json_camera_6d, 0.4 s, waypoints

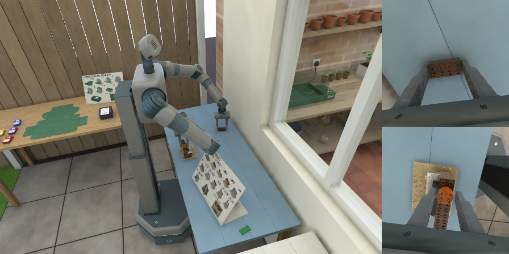R -50 140 1879, 6 79 61, -97 19 -15, 42. L 273 12 2169, 7 80 60, -100 4 5, 67. Base. Camera 1358, -7 -79 -60
{"right": {"position": [-0.050, 0.140, 1.879], "rotation": [0.233, 0.582, -0.779, -0.971, 0.189, -0.149], "gripper": 0.042}, "left": {"position": [0.273, 0.012, 2.169], "rotation": [-0.012, 0.603, -0.797, -0.998, 0.045, 0.049], "gripper": 0.067}, "base": [0.000, 0.000, 0.000]}

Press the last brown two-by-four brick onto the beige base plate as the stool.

{"right": {"position": [-0.050, 0.135, 1.875], "rotation": [0.232, 0.583, -0.779, -0.971, 0.188, -0.148], "gripper": 0.042}, "left": {"position": [0.272, 0.009, 2.166], "rotation": [-0.022, 0.603, -0.797, -0.998, 0.038, 0.056], "gripper": 0.052}, "base": [0.000, 0.000, 0.000]}
